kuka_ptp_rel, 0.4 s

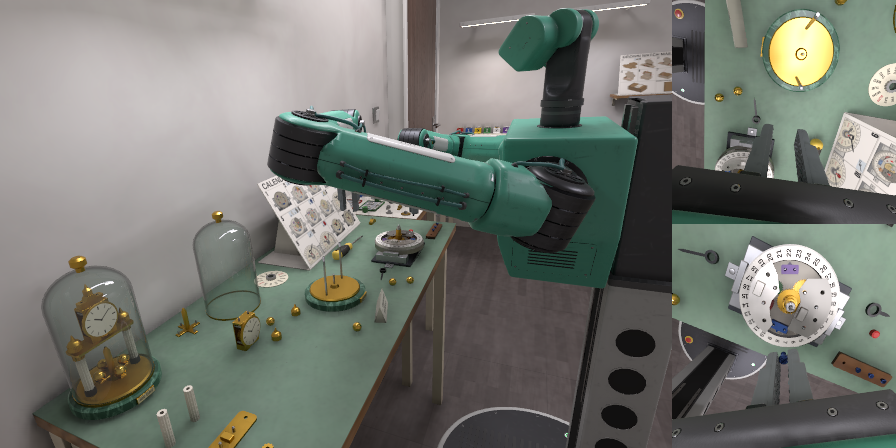R joints 79 51 -70 134 -87 103 -134, 408 -199 998, 0 0 -100, 58 -82 0, 10. L joints 110 25 -96 104 -72 88 -11, 516 39 1075, -1 0 -100, 100 1 -1, 24. Torso joints 606. Base. Camera 108 936 1383, 42 -84 -34, -90 -43 -7

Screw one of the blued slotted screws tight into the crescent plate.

R: PTP_REL {A1 -1.01, A2 -4.36, A3 -8.24, A4 -1.38, A5 -6.70, A6 -5.31, A7 -10.19}
R: GRIP(0.4)
L: PTP_REL {A1 -0.02, A2 0.02, A3 -0.03, A4 0.10, A5 -0.05, A6 -0.06, A7 0.07}
